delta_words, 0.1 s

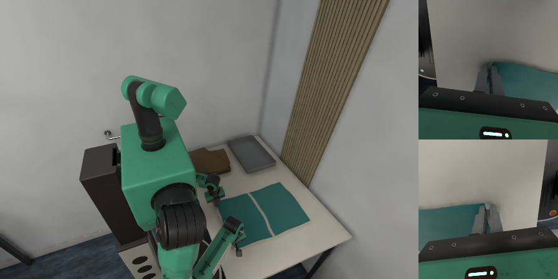R 101 1065 479, 8 100 3, -93 9 -35, 7. L 15 1065 727, 8 100 2, 93 -8 35, 6. Base. Camera 1080, -2 62 79, 100 2 0

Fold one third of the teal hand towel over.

R right 1 down 1 tipaway 0 open 1 L right 1 down 1 close 3 B500500500
